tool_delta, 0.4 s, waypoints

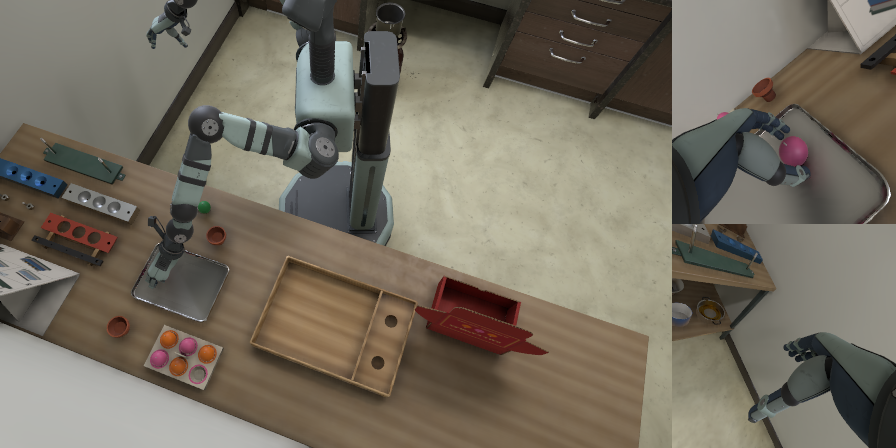R -506 1155 1115, 0 100 0, -100 0 -2, 81, tips 13 -10 103, 18 89 104, 3 90 105, -11 90 102. L -488 1323 421, -27 96 12, 41 0 91, 52, tips 12 -7 104, 20 -72 105, 5 -72 105, -9 -34 55. Base. Camera 1354, 2 92 40, 100 -2 0

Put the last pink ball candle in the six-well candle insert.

R500500500 L499499500500500500491t500494500i500505500m500506500r500500500 B500500500
